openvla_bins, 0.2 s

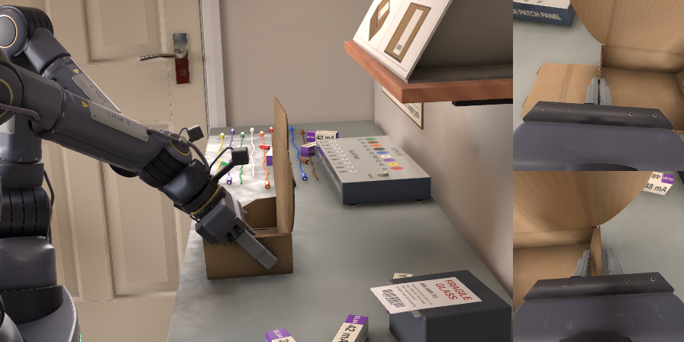R 15 132 1229, 70 67 24, 10 25 -96, 29. L -32 77 1428, 85 49 21, 9 26 -96, 2. Base. Camera 483, -5 -96 -26

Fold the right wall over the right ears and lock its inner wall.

129 125 122 128 129 128 57 128 128 128 128 128 128 0 128 128 128
